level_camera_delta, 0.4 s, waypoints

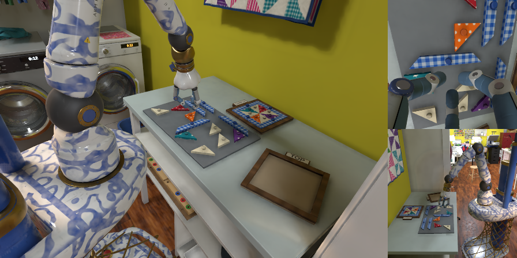R 6 404 741, 15 97 18, 98 -16 8, 20, tips 0 -18 147, 15 9 147, -15 9 147. Base. Camera 520, 2 57 82, 100 -4 0

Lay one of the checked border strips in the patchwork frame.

R510568512479500517501t500500500i500500500m500500500 B500500500
